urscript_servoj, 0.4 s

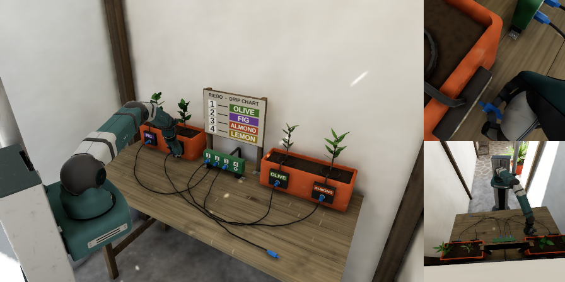R joints -37 76 49 41 118, 632 462 54, 5 70 -71, 25 -70 -67, 3, tips 18 33 107, 18 58 109, 6 46 62. Torso joints 739. Base. Camera -103 -739 847, 58 67 -46, 75 -66 -1
servoj([-0.6485, 1.3288, 0.8510, 0.7235, 2.0634])
rq_move(246)
set_thumb([0.018, 0.033, 0.107])
set_index([0.018, 0.058, 0.109])
set_middle([0.006, 0.046, 0.062])
set_torso([0.739])
set_base([0.000, 0.000, 0.0000])

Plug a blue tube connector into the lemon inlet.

servoj([-0.6462, 1.3425, 0.8240, 0.7373, 2.0616])
rq_move(254)
set_thumb([0.018, 0.043, 0.102])
set_index([0.021, 0.046, 0.101])
set_middle([0.007, 0.046, 0.062])
set_base([0.000, 0.000, -0.0002])
